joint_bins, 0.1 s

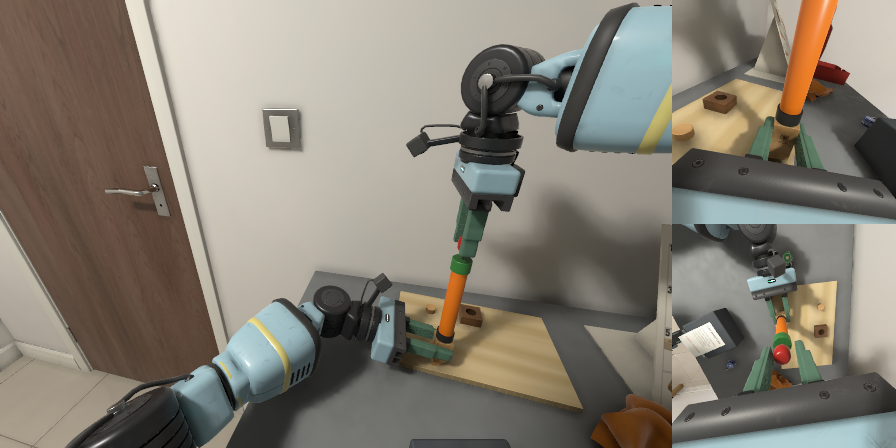R joints 157 25 -116 73 -57 92 141, 581 -189 259, 0 0 -100, 98 -18 0, 31. L joints 94 -4 -66 44 133 -58 93, 574 -189 51, -19 -96 -20, -98 20 0, 28. Torso joints 353. Base. Camera 224 0 465, 90 0 -45, 0 -100 0

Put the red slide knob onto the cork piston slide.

124 130 135 127 123 131 88 71 128 128 128 127 128 128 128 0 128 128 128 128
